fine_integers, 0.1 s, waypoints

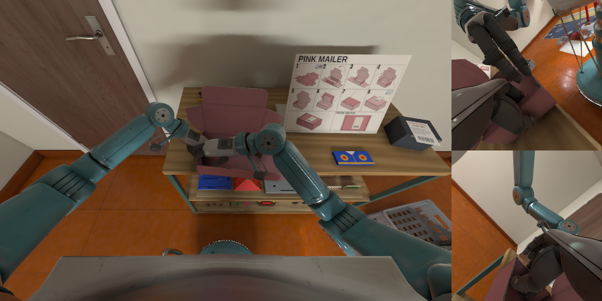R 416 60 858, 13 39 -91, 6 92 39, 50, tips 15 14 124, 21 79 126, 4 79 125. L 472 94 790, 1 3 -100, 9 100 3, 3, tips 15 -35 123, 22 -53 125, 4 -54 123. Base. Head 0 56. Camera 159 0 1300, 56 0 -83, 0 -100 0
41565,6019,85756,1215,29609,6044,4997,1530,1427,12441,2086,7903,12552,421,7946,12507,47205,9363,78974,1483,31263,485,329,1544,-3508,12280,2189,-5307,12454,429,-5367,12331,0,0,0,11,9788

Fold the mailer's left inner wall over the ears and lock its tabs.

42357,6307,84625,1221,29798,6179,4982,1521,1458,12438,2089,7921,12554,420,7979,12546,47023,9563,78374,1538,31311,487,0,1445,-6206,11080,1990,-3910,11855,434,-4471,11834,30,52,-4,20,9772
